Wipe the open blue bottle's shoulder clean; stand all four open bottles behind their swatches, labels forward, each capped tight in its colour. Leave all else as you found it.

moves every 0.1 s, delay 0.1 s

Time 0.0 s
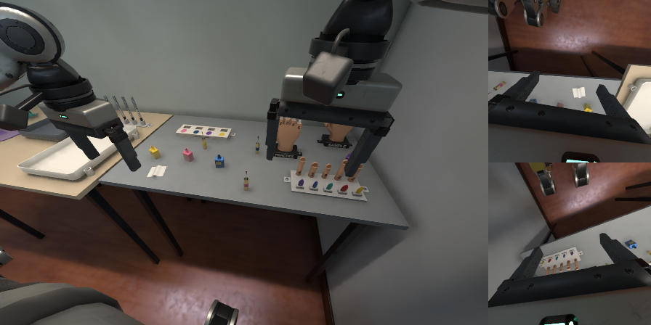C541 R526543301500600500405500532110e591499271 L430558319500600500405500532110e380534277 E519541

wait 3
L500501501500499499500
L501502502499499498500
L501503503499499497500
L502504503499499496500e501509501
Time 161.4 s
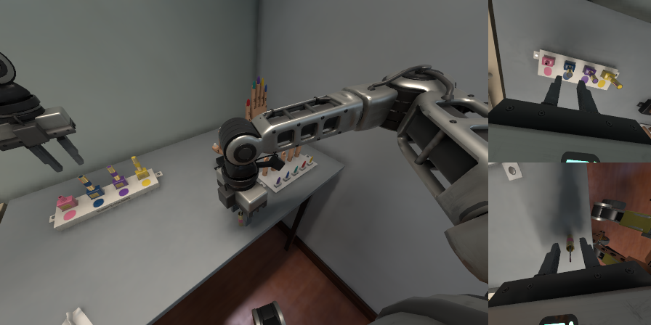C541 R499592306500600500563500423038e569524320 L393566326500600500572500570030e383522255 E484541

L500492500500469500500
L500495500500482500500
L500498500500492500500
hold
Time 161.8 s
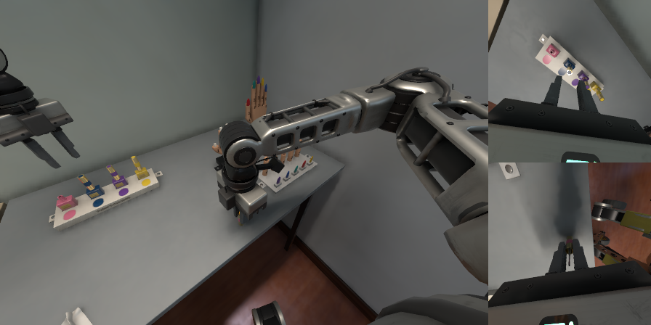C541 R499592306500600500563500423014e569525321 L393563326500600500539500592030e384521255 E484541

hold
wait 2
R500493500 L503499502499495498500
R499483501500499501500e501487498 L507498505499488495500
R496473504500496505500e510487497 L513496509499478491500
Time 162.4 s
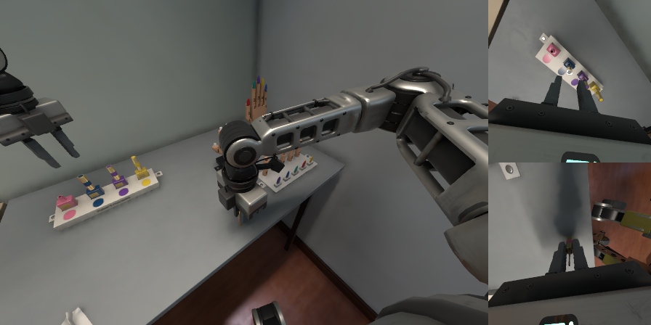C541 R499591306500600500563500423014e569525321 L394563326501600500536500593030e384521255 E484541

R492467508499492511500e518490494 L518495513499469487504
R487466514498486519500 L523493518497461483500
R482467518498481526500 L526492521495455480500
R479468521499479531500 L527490521492452478500e507501511
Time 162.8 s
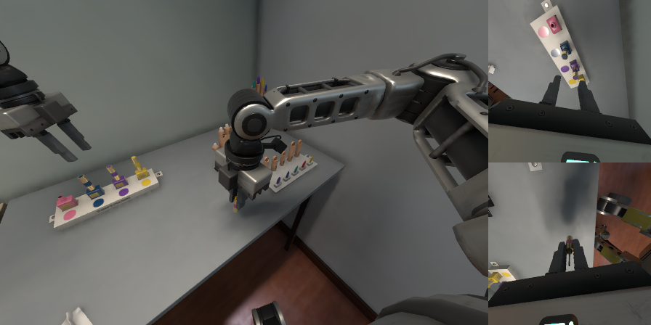C541 R495578310484599498571510431014e576521318 L401561331519598502494499600034e387521260 E484541

R477469522500478533500 L528491520489452477500
R477469523503479535500 L529489519486454477500
R478469524506480536500 L530489517482456475500
R479468524508482536500 L531488513479457474500
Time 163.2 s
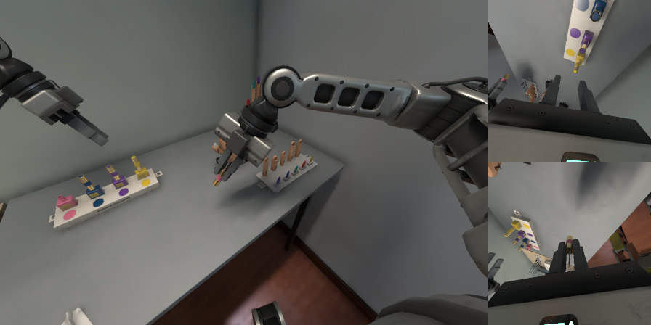C541 R485563320438577485575551458014e589533313 L414556341549586511431531565034e390524264 E484541

R480467523510484536500e504528496 L532488510475460473500e499507498
R480466523512487537500 L532487506472463472500e497506496
R481466524513490538500 L533486503470465471500
R483468523513492536500 L532486499467468471500
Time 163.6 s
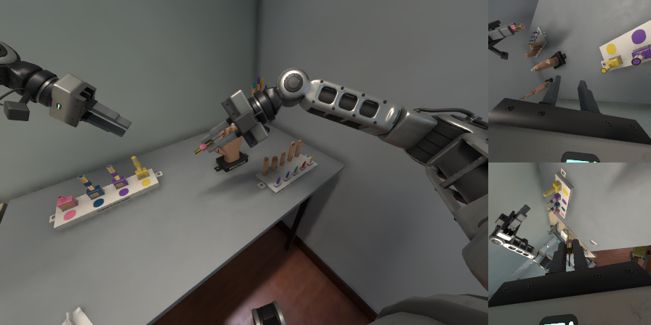C541 R477551329413545477549585479014e589542312 L426552345570570517428569511034e389526264 E484541

R486471520512494532500 L531487496465471470500
R489478514509496524500e474535499 L532487493463475470500e492521490
R493486508506498516500e478528498 L530487490461478469500e494529490
R497493504503499508500e487516498 L529486488459482469500e496536490
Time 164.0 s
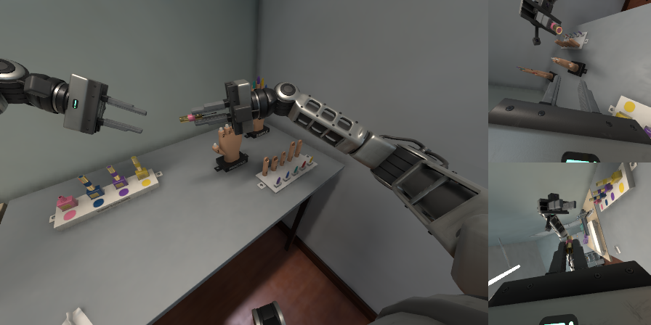C541 R472539337404506473507600497014e580558312 L440546343586545522471580448034e386532260 E484541

R499498501 L528487486459486469500e499540489
L528488487461489470500e503541491
L526489489463492472500e506538492
L523490492470495477500e506529494
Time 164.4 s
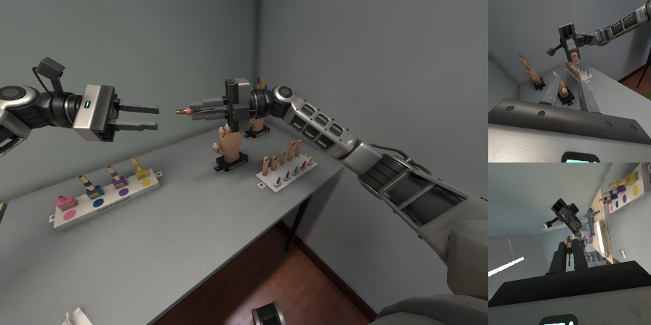C541 R471537338404500472500600499014e577562312 L454540337596514525519532407034e386552255 E484541

L518493494479496483500e505521496
L512496497488498490500e504513498
L508498499494499496500e503506500
Le501501501
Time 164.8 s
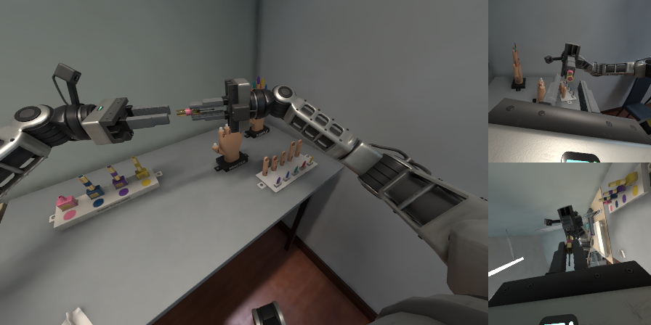C541 R471537338404500472500600499014e577562312 L460537335596500527527502404034e388558254 E484541

R500500500
hold
hold
L503501501
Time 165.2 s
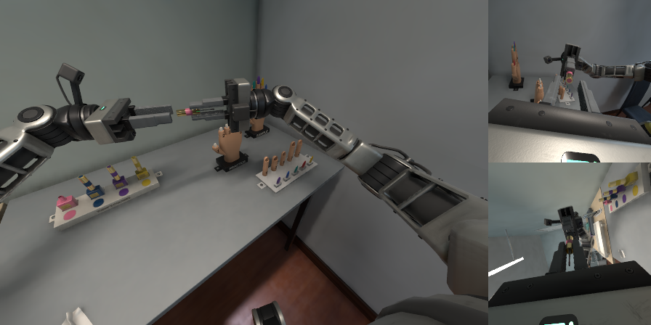C541 R471537338404500472500600499014e577562312 L461537335596500528528500404034e388558254 E484541

L507501503
L513501504
L517501505
L516500504
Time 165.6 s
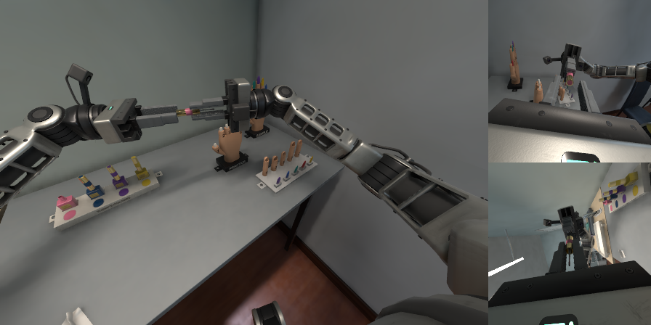C541 R471537338404500472500600499014e577562312 L465537337596500528528500404034e389558256 E484541

L511500503
L506500502
hold
hold
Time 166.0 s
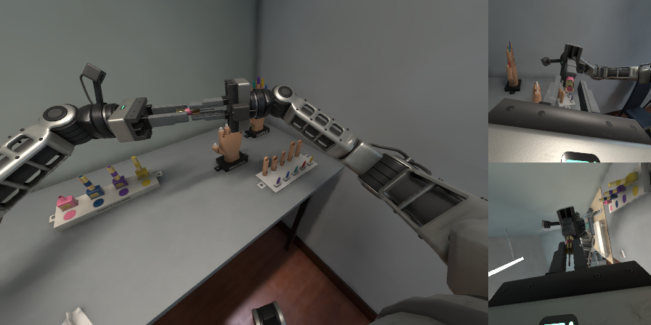C541 R471537338404500472500600499014e577562312 L469537338596500528528500404034e391559258 E484541

L499500500500500499466
hold
L500500500500500500500
hold
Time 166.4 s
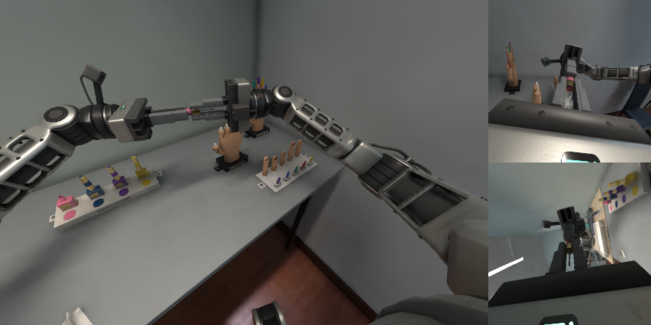C541 R471537338404500472500600499014e577562312 L469537338596500528528500404013e391559258 E484541

R500500500501500500530
hold
R500500500500500500500
hold
